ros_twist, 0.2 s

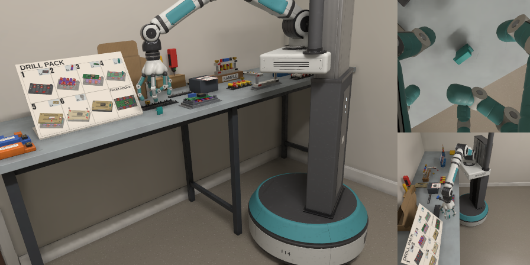R 490 526 903, 0 0 -100, -92 39 0, 63, tips 0 -59 147, 62 -20 146, -5 -7 119, -30 41 147, -62 -20 146. Base. Camera -376 1472 1183, 54 -77 -34, -83 -55 -8

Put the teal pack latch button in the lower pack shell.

twist: {linear: {x: 0.000, y: 0.000, z: 0.000}, angular: {x: 0.00, y: 0.00, z: 0.00}}
gripper: {position: 0.064}
thumb: {thumb_x: 0.000, thumb_y: 0.000, thumb_z: 0.000}
index: {index_x: 0.000, index_y: 0.000, index_z: 0.000}
middle: {middle_x: 0.021, middle_y: 0.026, middle_z: 0.030}
ring: {ring_x: -0.004, ring_y: 0.013, ring_z: -0.005}
little: {little_x: 0.000, little_y: 0.000, little_z: 0.000}
cmd_vel: {linear: {x: 0.000, y: 0.000}, angular: {z: 0.00}}
